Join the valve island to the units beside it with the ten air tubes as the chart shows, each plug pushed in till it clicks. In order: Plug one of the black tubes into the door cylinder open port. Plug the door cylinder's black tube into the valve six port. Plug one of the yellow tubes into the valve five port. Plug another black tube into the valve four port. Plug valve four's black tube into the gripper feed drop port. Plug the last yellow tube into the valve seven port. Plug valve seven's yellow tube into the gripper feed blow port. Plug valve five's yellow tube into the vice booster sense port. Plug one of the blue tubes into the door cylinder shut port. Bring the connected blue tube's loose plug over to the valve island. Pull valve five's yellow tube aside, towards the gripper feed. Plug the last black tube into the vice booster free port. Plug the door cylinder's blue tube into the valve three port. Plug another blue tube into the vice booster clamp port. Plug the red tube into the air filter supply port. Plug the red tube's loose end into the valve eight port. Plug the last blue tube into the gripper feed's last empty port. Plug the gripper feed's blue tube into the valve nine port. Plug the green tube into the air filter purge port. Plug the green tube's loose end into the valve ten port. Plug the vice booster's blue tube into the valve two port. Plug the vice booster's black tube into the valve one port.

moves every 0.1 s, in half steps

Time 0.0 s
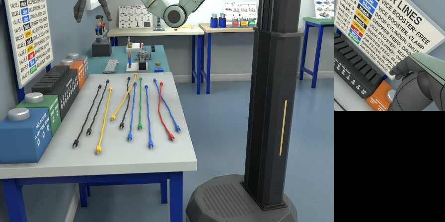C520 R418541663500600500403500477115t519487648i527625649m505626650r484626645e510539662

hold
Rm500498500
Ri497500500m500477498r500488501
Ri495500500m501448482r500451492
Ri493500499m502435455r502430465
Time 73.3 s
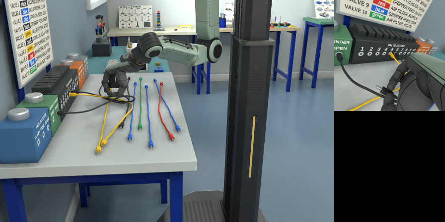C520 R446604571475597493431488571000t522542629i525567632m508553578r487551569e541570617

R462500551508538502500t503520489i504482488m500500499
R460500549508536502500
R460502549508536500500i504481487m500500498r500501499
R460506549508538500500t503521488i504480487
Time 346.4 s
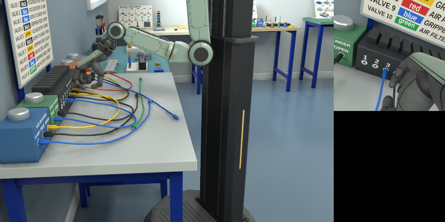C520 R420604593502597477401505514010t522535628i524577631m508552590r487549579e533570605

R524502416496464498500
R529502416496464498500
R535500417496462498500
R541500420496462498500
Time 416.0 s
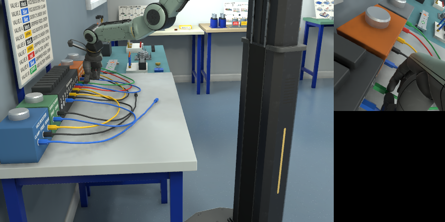C520 R405616654482596477495523597000t522543629i525565631m508552589r486548580e493533596

Rt500505500i500499500
Rt500505499
Rt501505497i501495497m500500499r500500499
R498500499i501494497m500500498r500501498
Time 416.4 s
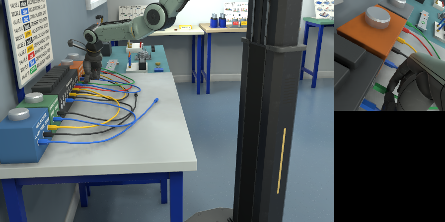C520 R405616654482596477495523597000t522545630i525565632m508552589r486548580e493533596

R489498501m500500497r500501497
R477494501
R470490496
R465488491i501494497m500500499r500500499
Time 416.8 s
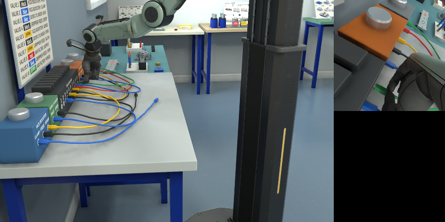C520 R404616654483596477496523597000t521545629i525564631m508552586r486549577e491531597

R461484491t501505498
R465486497501498503500t501506497i501493496m500500498r500500499
R467490504
R468494508t501507496i502492495r500500498
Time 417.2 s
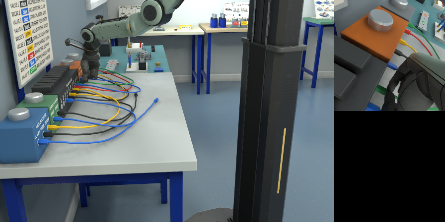C520 R402615654483596476496523597000t522545629i525564632m508552584r486549576e489530598

R469498505
R473502500t502508496i502491495m500500499
R490502499
R505502497t502510495i502490494m500500498r500501499
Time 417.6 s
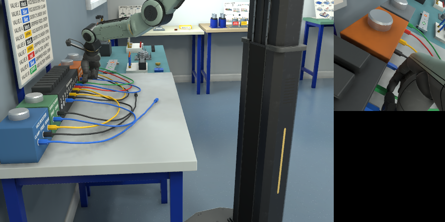C520 R403615654481595477495523597000t522544629i525564632m508552584r486549574e490531597

R507502498
hold
Rt501512494i502488493m500501499r500500499
hold
